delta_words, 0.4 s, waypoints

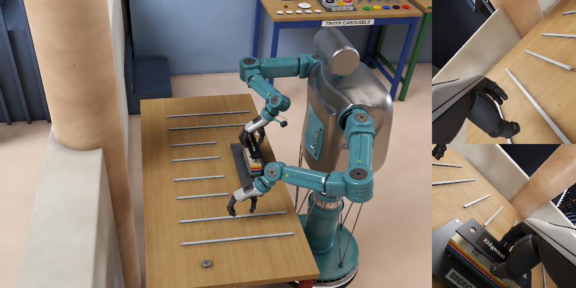R 186 1214 1581, 0 100 0, -99 0 -15, 40, tips 15 19 124, 21 74 125, 4 74 125. L 129 1248 1217, 0 100 0, 99 0 15, 51, tips 15 -13 125, 21 -79 125, 4 -80 126. Base. Camera 1333, 2 61 79, 100 -2 0

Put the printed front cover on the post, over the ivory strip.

R left 1 down 16 near 1 tipaway 1 close 15t502515497i499491498m499493498 L right 0 open 1t500500500m500500500
